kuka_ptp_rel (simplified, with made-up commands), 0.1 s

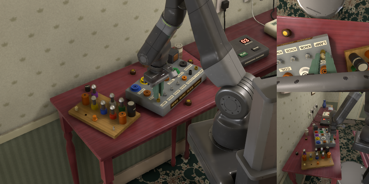R joints -40 37 115 0 28 -167, 368 171 885, 0 0 -100, -45 89 0, 13. Torso joints 494. Camera -954 607 2025, 75 -20 -63, -28 -96 -3

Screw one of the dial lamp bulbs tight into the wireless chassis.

PTP_REL {A1 0.03, A2 0.33, A3 0.07, A4 0.01, A5 -0.40, A6 -0.04}
GRIP(6.9)
